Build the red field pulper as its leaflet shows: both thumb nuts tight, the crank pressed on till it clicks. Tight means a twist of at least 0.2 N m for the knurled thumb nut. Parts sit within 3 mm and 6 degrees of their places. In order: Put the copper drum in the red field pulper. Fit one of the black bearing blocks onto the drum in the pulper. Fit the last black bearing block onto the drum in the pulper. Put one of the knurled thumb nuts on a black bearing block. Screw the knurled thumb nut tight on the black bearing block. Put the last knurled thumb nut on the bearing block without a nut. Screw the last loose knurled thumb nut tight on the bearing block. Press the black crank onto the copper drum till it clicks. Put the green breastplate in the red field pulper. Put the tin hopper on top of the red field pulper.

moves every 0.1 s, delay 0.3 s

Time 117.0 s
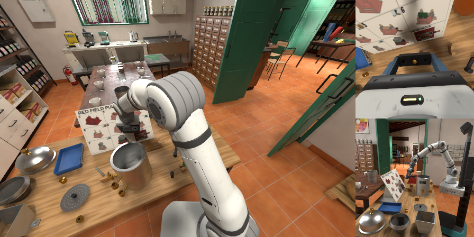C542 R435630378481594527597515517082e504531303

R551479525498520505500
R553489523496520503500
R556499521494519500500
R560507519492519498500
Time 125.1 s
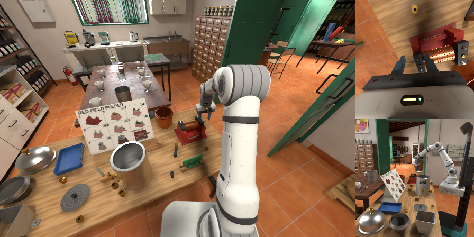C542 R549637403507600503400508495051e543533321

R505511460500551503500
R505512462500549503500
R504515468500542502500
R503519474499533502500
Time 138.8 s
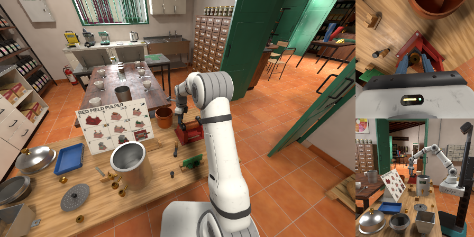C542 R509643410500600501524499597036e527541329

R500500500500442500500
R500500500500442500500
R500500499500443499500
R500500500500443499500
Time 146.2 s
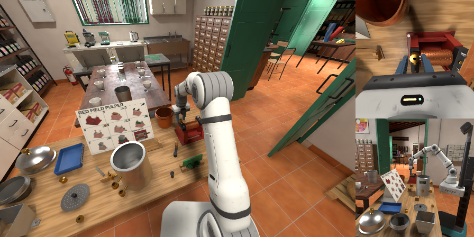C542 R509642410500600501591499542036e527541329

R500499500500443500500
R500500500500442500500
R500500500500443499500
R500500500500443499500
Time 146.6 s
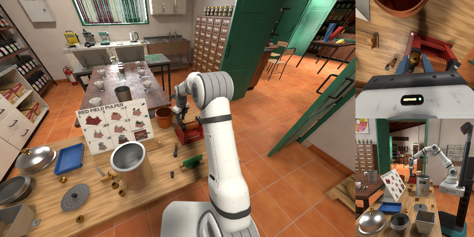C542 R509642410500600501564499577036e527541329

R500500500500442500500
R500500499500442500500
R500499500500443500500
R500499500500443499500
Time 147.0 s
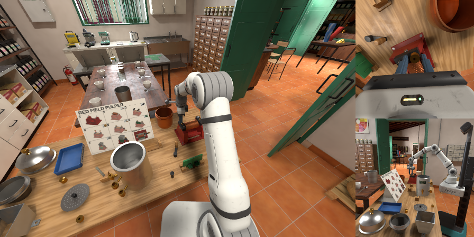C542 R509642410500600501486499599036e527541329

R500500500500442499500
R500500499500442500500
R500500500500443500500
R500499500500443499500
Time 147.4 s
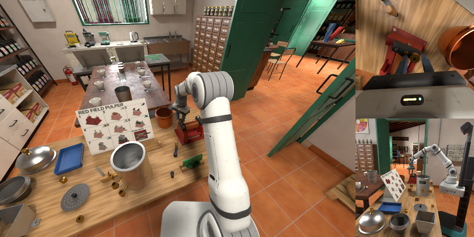C542 R509642410500600502416499555036e527541329

R500500500500442499500
R500500500500442499500
R501500500500443500500
R500499500500443500500
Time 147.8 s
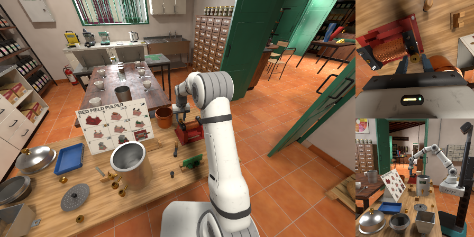C542 R509642410500600502403500474036e527541329

R500499499500442499500
R500500499500442499500
R500500500500443500500
R500500500500443500500
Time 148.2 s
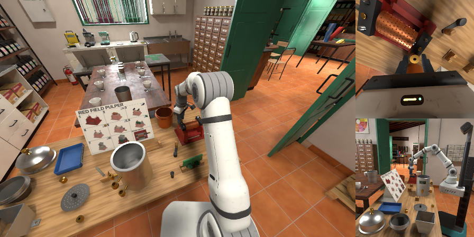C542 R509642410499600501456501410036e527541329

R500500500500442499500
R500500500500442499500
R500499500500443500500
R500499500500455500500
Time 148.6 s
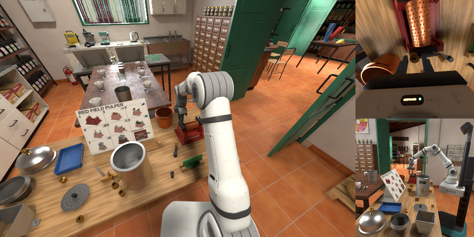C542 R509642410500600501538501407036e527541329

R500500500500478500500
R500500500500494500500
hold
hold
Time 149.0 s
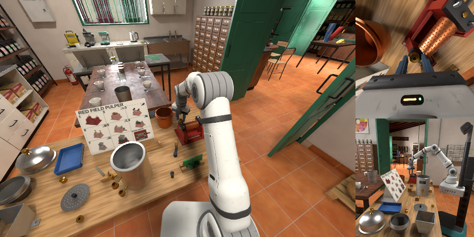C542 R509642410500600501592500461036e527541329

R500500500500500500464
R500500500
hold
hold
hold
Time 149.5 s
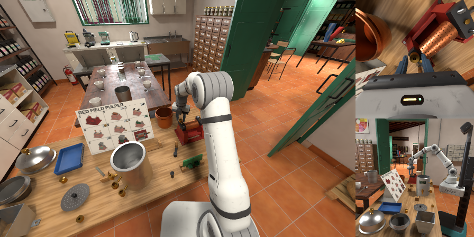C542 R509642410500600501594500466036e527541329

hold
R501500499500513500500
R501500499500536500500
R501500499500552500500
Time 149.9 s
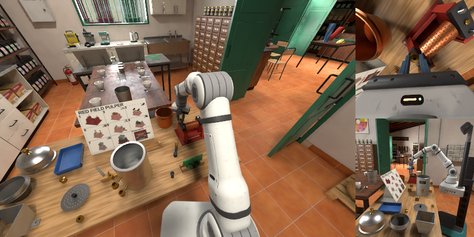C542 R509642410500600501594500466024e527541329

R501500499500557500500
R501500499500558501500
R501500499500558501500
R501500499500558500500
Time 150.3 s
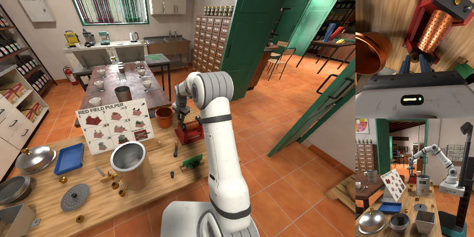C542 R509642410500600501571501429024e527541329

R501500499500558500500
R501499499500558500500
R501499499500558500500
R501499499500558500500
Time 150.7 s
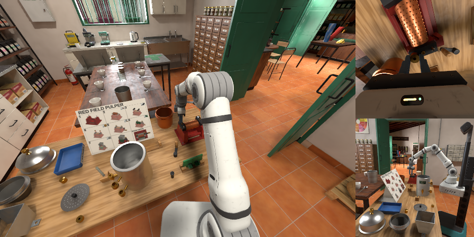C542 R509642410500600501495501400024e527541329

R501499499500559500500
R501499499500559501500
R500499499500558501500
R500499499500558500500
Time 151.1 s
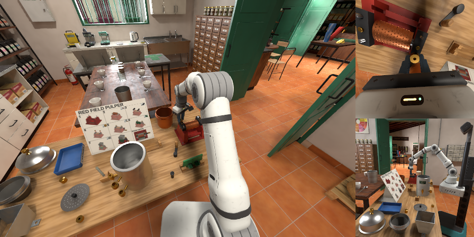C542 R509642410500600501422501438024e527541329

R500499499500558501500
R500499499500558501500
R500499499500558501500
R500499499500557501500
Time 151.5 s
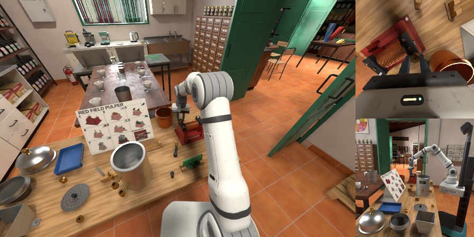C542 R509642410500600501402500518024e527541329

R500499499500557501500
R500499499500558501500
R500499499500558501500
R500499499500558501500
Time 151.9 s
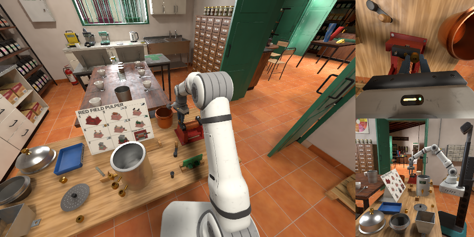C542 R509642410500600501448499586024e527541329

R500499499500557500500
R500499499500557500500
R500499499500558500500
R500499499500545500500
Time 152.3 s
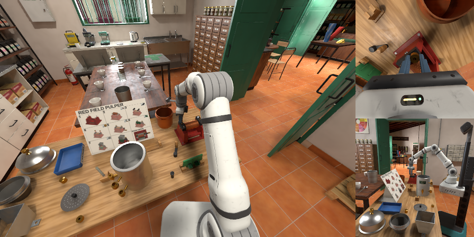C542 R509643410500600501530499595024e527541329

R500499499500522500500
R500499499500506500500
hold
hold
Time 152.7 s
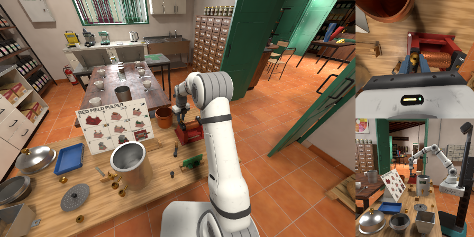C542 R509643410500600501588499547024e527541329

R500499499500500500514
R500499499500500500512
hold
R500499500
R500500501500487500500
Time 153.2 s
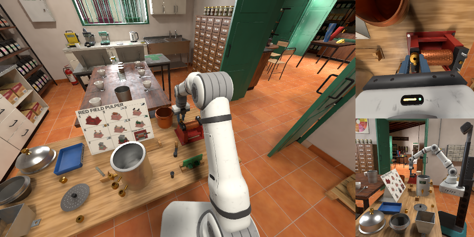C542 R509643410500600501591499542024e527541329

R500500500500464500500
R500500500500448500500
R500499500500443500500
R500499500500443500500
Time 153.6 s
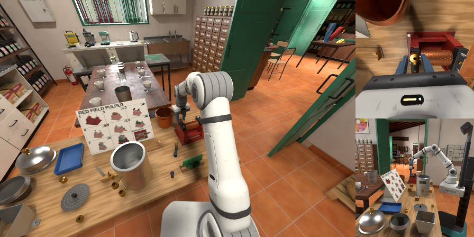C542 R509642410500600501588499548036e527541329

R500500500500443500500
R500500499500442500500
R500500500500442500500
R500499500500442500500
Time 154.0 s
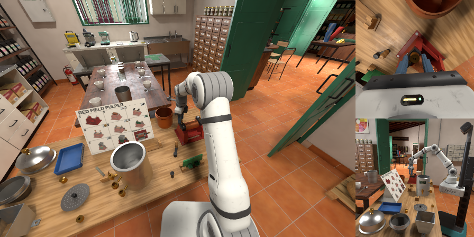C542 R509642410500600501528499596036e527541329

R500500500500443500500
R500500500500443499500
R500500500500442499500
R500499500500442500500
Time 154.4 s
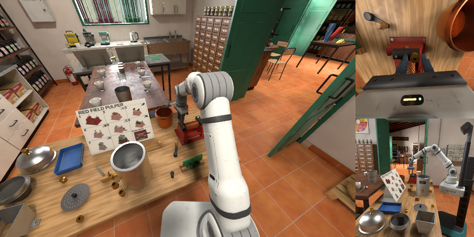C542 R509642410500600501446499584036e527541329

R501500499500443500500
R501500499500443500500
R500500500500442499500
R500499500500442499500
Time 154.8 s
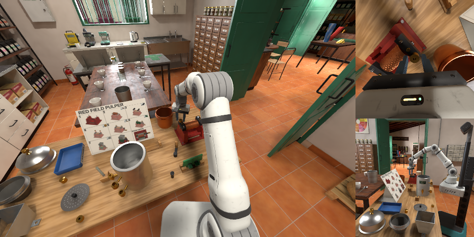C542 R509642410500600501401500515036e527541329

R500499500500443500500
R500499500500443500500
R500500500500442500500
R499500500500442499500
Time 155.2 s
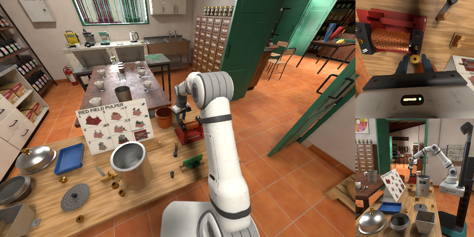C542 R509642410500600501423501436036e527541329

R500500500500443499500
R500500500500443500500
R500500500500442500500
R500500500500442500500
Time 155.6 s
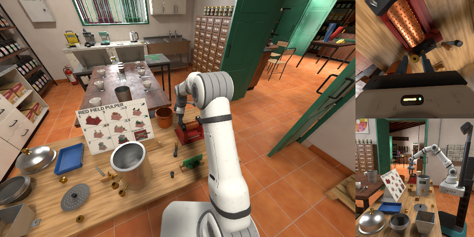C542 R509642410500600501486501401036e527541329

R500500499500443500500
R500500499500455500500
R500499500501477500500
R500499500
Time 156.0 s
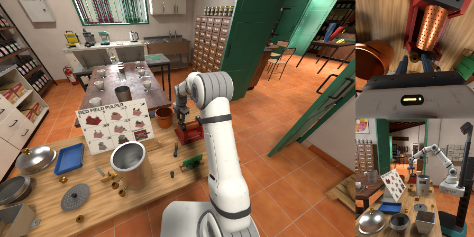C542 R509642410500600501573501431036e527541329

R500500500500500500500
R500500500
hold
hold
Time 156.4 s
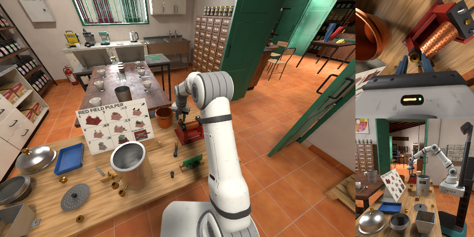C542 R509642410500600502594501466036e527541329

R500499500500500500464
hold
hold
hold
hold
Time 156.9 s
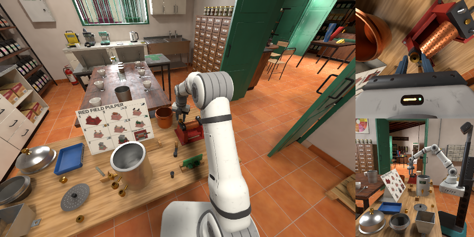C542 R509642410500600501594501466036e527541329

hold
R500500499500504500500
R500500499500524500500
R500500499500545500500
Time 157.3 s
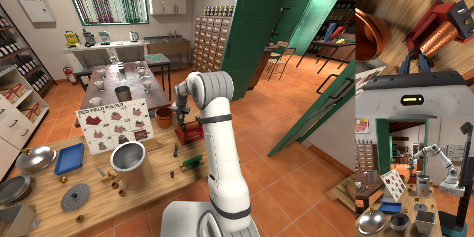C542 R509642410500600501594501466024e527541329

R500500499500555500500
R500500499500557501500
R500500499500558501500
R500500499500558501500
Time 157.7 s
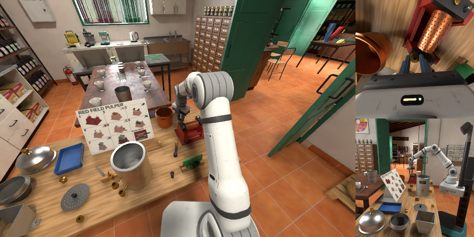C542 R509642410500600501571501429024e527541329

R500500499500558500500
R500500499500558500500
R500500499500557500500
R500500499500557501500
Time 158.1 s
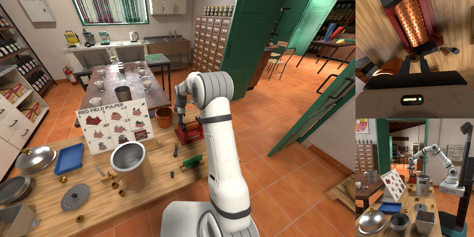C542 R509642410500600501494501400024e527541329

R500500499500558501500
R500500499500558501500
R500500499500557500500
R500500499500557501500
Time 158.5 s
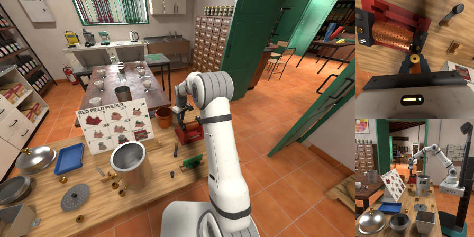C542 R509642410500600501421501438024e527541329

R500500499500558501500
R500500499500558501500
R500499499500558501500
R500499499500558501500
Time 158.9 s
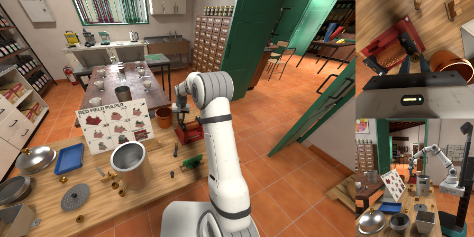C542 R509642410500600502402500518024e527541329

R500499499500557501500
R500499499500557501500
R500499499500558501500
R500499499501558501500
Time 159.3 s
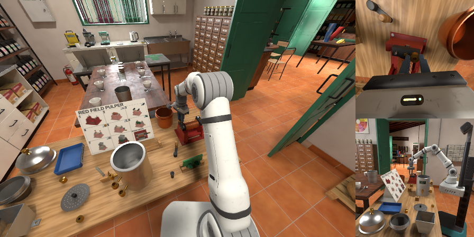C542 R509642410501600501448499586024e527541329

R500499499501557501500
R500499499500557501500
R500499499500558500500
R500499499500554500500
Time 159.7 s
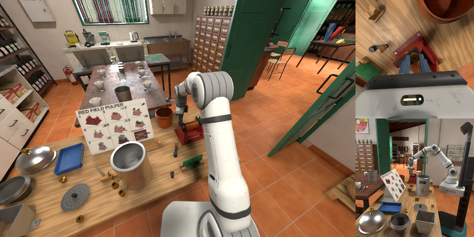C542 R509642410500600501530499595024e527541329

R500499499500534500500
R500499499500513500500
hold
hold
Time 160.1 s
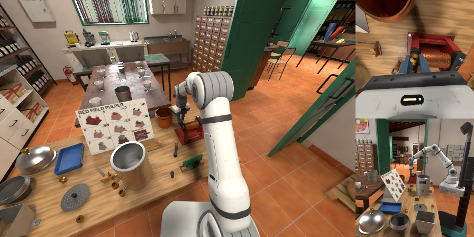C542 R509642410500600501589499547024e527541329

R500499499500500500515
R500499499500500500512
hold
hold
R500500500500495500500
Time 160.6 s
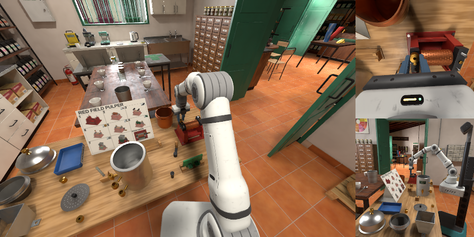C542 R509642410500600501591499541024e527541329

R500500500500475500500
R500499500500454500500
R500499500500443500500
R500500500500441500500
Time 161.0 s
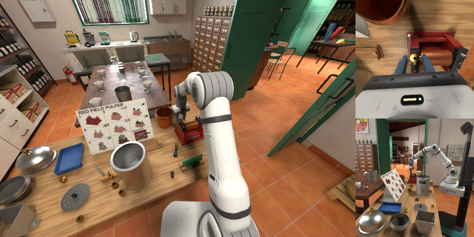C542 R509642410500600501588499548039e527541329

R500500500500440500500
R500500500500440499500
R500500500500441499500
R500500500500441500500
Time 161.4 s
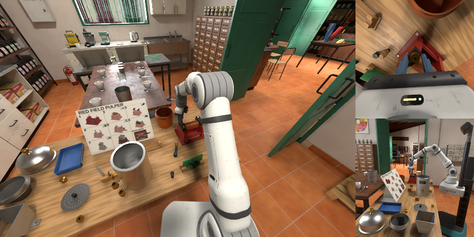C542 R509642410500600501525499597036e527541329

R500499500500441500500
R501499500500441500500
R500500500500440499500
R500500500500440499500
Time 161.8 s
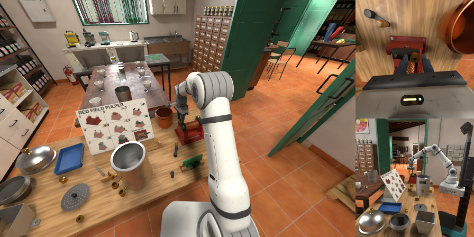C542 R509642410500600502442499581036e527541329

R500500500500441499500
R500499499500441500500
R500500499500441500500
R500500500500441499500
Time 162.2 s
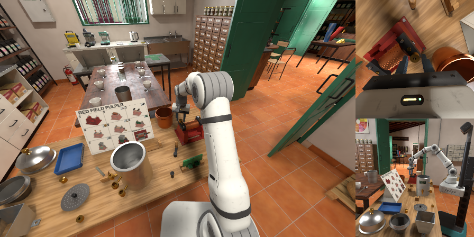C542 R509642410500600502400500507036e527541329

R500500500500440499500
R500499500500444499500
R500499500500465500500
R500500500500487500500
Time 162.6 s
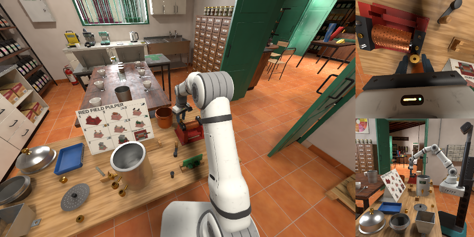C542 R509642410500600501430501429036e527541329

hold
hold
hold
hold
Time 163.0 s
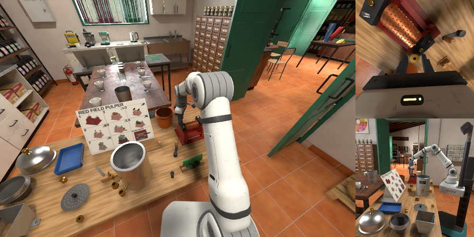C542 R509642410500600501466501406036e527541329

R500499500500500500464
hold
hold
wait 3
R500500499500512500500
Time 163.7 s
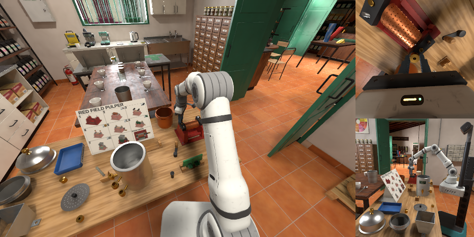C542 R509642410500600501466501406025e527541329

R500500499500533500500
R500500499500549500500
R500500499500554501500
R500500499500554501500
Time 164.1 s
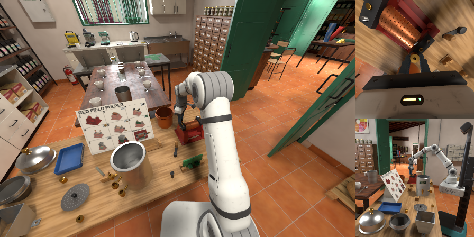C542 R509642410500600501454501411024e527541329

R500500500500555501500
R500500500500555501500
R500500500500555501500
R500500500500555501500
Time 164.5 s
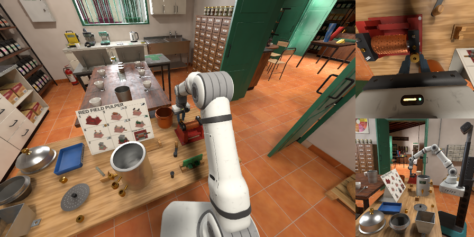C542 R509642410500600502405501470024e527541329

R500500500500554501500
R500500500500554501500
R500500500500555501500
R500500499500555501500
